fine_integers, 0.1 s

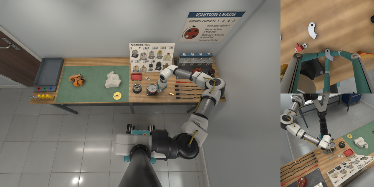R 521 -168 812, -1 -1 -100, -79 -62 1, 15, tips 0 -13 199, 13 8 199, -12 6 199. Base. Camera 39 -4 1928, 36 3 -93, 6 -100 0
52143,-16752,81173,28150,-13670,-131,1503,0,-1321,19930,1338,762,19946,-1156,624,19944,0,0,0

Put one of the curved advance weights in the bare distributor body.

52147,-16851,81940,28142,-13669,-170,48,0,-1090,19872,752,394,19813,-826,518,19815,0,-8,1
